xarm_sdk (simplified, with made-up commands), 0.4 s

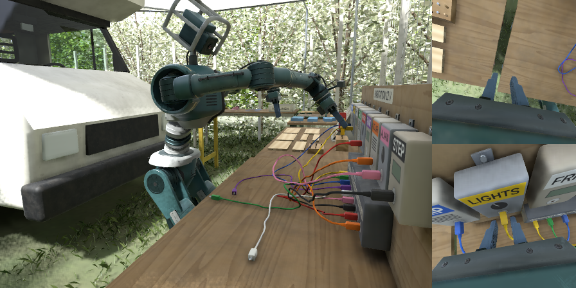R 634 62 226, 62 0 -78, -2 -100 -1, 28. L 338 374 231, 20 -1 -98, -1 -100 0, 28. Base. Camera 550 -1180 368, -33 93 -18, 94 34 -2
right.set_servo_cartesian([633.6, 62.0, 226.2, -179.2, -38.6, -1.4])
right.set_gripper_position(214)
left.set_servo_cartesian([337.7, 373.6, 231.1, 179.7, -11.6, -0.5])
left.set_gripper_position(214)
base.move(0.0, 0.0, 0.0)

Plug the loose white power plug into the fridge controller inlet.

right.set_servo_cartesian([575.0, 35.1, 276.7, -179.3, -37.6, -9.7])
left.set_servo_cartesian([337.3, 373.5, 231.4, 179.8, -11.6, -0.5])
base.move(0.1, 0.0, 0.0)
